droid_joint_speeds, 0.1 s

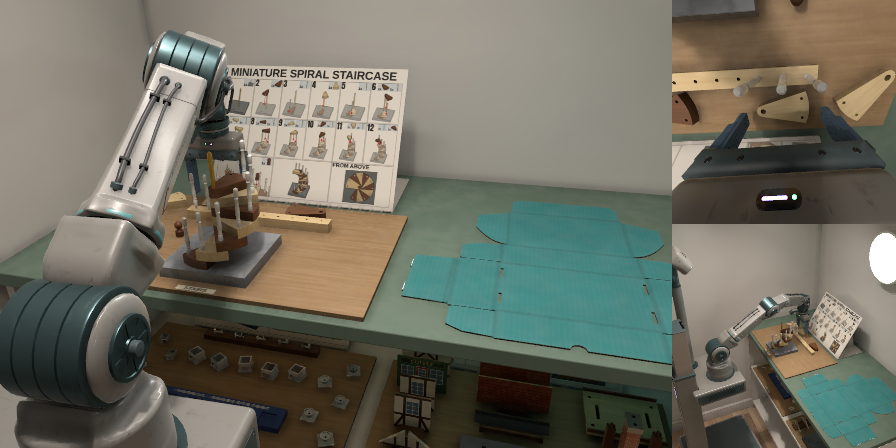R joints -1 56 27 58 -24 71 26, 710 150 52, 0 0 -100, 3 100 0, 104. Torso joints 471. Camera -319 -363 511, 87 22 -44, 23 -97 -3

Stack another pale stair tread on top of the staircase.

[0.01, 0.04, -0.02, 0.11, -0.02, -0.14, -0.02, 0.06, 0.000]
